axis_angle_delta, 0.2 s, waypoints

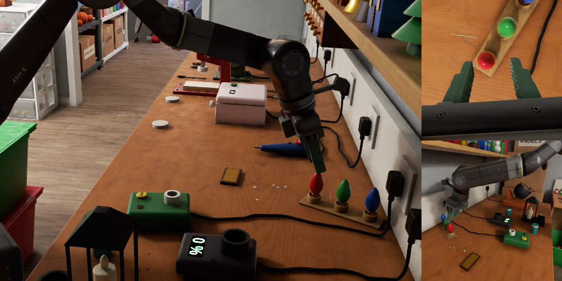R 697 -373 104, 31 -23 -93, -59 -81 0, 44. Camera -56 -940 512, 59 71 -38, 78 -63 4

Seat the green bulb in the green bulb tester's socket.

position: 1.1 -3.0 -0.3; rotation: 0.55 0.82 0.17 0.1
